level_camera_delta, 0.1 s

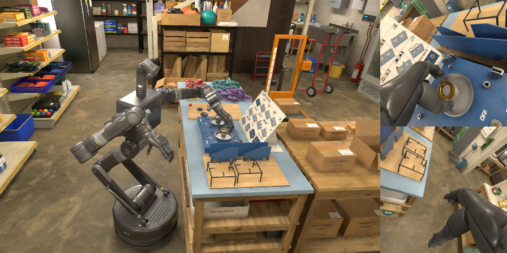R -118 720 1004, 0 100 0, 97 0 -26, 96, tips 15 -12 123, 21 106 124, 4 106 125, -13 107 122, -28 104 102. L 251 853 1487, 0 100 0, -91 0 41, 51, tips 15 -13 124, 24 -80 126, 6 -79 125, -10 -41 64, -22 -40 58. Base. Camera 962, 2 49 87, 100 -3 0

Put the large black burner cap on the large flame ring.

R500500500 L500489500500500500501t500500500i500500500m500500500r500500502l500500500 B500500500
